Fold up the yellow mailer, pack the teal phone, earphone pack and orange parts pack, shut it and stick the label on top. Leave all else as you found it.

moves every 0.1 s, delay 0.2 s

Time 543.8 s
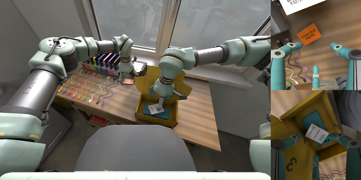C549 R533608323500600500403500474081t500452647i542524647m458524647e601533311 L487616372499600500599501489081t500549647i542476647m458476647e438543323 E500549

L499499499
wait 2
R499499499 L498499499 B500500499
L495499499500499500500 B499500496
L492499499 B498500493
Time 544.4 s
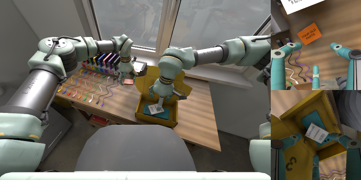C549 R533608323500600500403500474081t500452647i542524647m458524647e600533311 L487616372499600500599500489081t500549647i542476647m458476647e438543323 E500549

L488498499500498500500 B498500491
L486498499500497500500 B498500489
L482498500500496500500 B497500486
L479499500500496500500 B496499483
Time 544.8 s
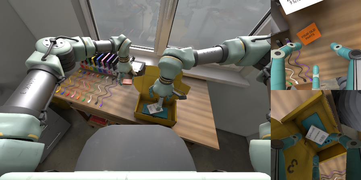C549 R533608323500600500403500474081t500452647i542524647m458524647e600533312 L484616372499600500600500490081t500549647i542476647m458476647e436543323 E500549

L477499500501496500500 B496499481
L475499499501496500500 B496499480
L473499499500495500500 B495500478
L470499499500495500500 B495500477
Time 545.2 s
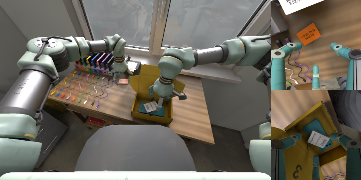C549 R533608323500600500403500474081t500452647i542524647m458524647e600533312 L477616373500600500600500495081t500549647i542476647m458476647e430543322 E500549

L470498498500494500500 B495500476
L469498498500494500500 B495499476
L469499498500494500500 B495499475
L470499497500494500500 B495499475
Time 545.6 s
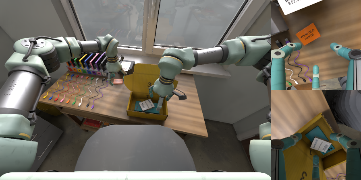C549 R533608323500600500403500474081t500452647i542524647m458524647e600533312 L467616373500600500600500502081t500549647i542476647m458476647e423542320 E500549

L470499497500495500500 B495500475
L469498496500495500500 B494500476
L470498496500495500500 B495500477
L472498495500495500500 B495499478
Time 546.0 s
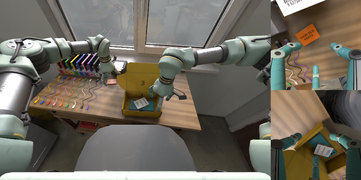C549 R533608323500600500403500474081t500452647i542524647m458524647e599533312 L457616372500600500600500508081t500549647i542476647m458476647e414542317 E500549

L475499495500495500500 B496499480
L477499495500495500500 B496499482
L480498495500496500500 B496500484
L482499496500496500500 B497500485
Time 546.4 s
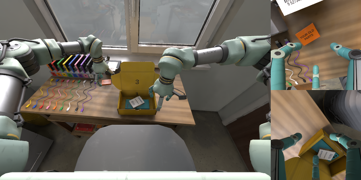C549 R533608323500600500403500474081t500452647i542524647m458524647e600533312 L447616371500600500599500514081t500549647i542476647m458476647e408542314 E500549

L485499496 B497500488
L488499497500498500500 B498500491
L492499497 B499500494
L495498497500499500500 B500500496
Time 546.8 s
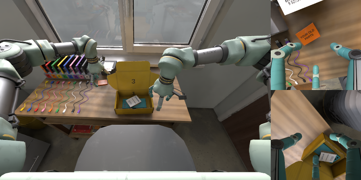C549 R533608323500600500403500474081t500452647i542524647m458524647e600533312 L441616370500600500598500518081t500549647i542476647m458476647e404542312 E500549

hold
hold
hold
R505493508500490502500t500503500i498499500m502499500
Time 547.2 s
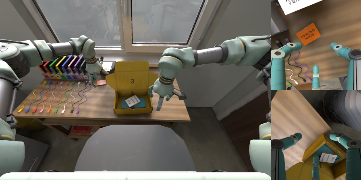C549 R533608323500600500403500474081t500452647i542524647m458524647e600533311 L439616369500600500598500519081t500549647i542476647m458476647e402542311 E500549

R511486518500480504500i497498500m503498500
R518478531501467507500t500506499i492495499m508496499
R522474538502459509500t500507500i494497500m506497500
R524471542504454510500t500512500i490494500m510494500
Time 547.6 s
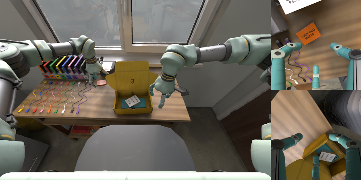C549 R535605327497600500408497461076t500454647i540523647m460523647e602532310 L439616369500600500598500519081t500549647i542476647m458476647e402542311 E500549

R524470543506452510500t500504500i496498500m504498500
R524469544507452510500t500502500i498499500
R523470542508453510500t500507500i493496500m507496500
R520475535507462509500t500502500i498499500m502499500
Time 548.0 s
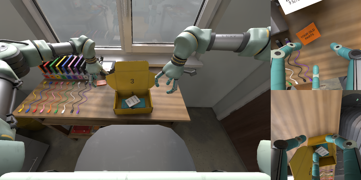C549 R542596341486599499441491420057t500463647i532518646m468518647e609529304 L439616369500600500598500519081t500549647i542476647m458476647e402542311 E500549

R514482525506472507500t500505499i494496499m506496499
R508489513504484504500t500505500i496498500m504497500
R503495505503492501500t500505500i496498500
Rt500504500i497498500m504498500
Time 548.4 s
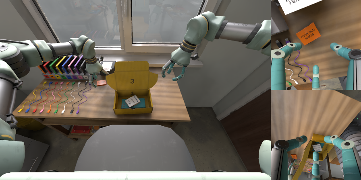C549 R548588353476597498481493402048t500467646i527516646m472516646e611528303 L439616369500600500598500519081t500549647i542476647m458476647e402542311 E500549

Rt500504500i496498500m504498500
Rt500503499i496498499m504498499
Rt500503500i498499500m502499500
Rt500502499i497498499m503498499 L499501501
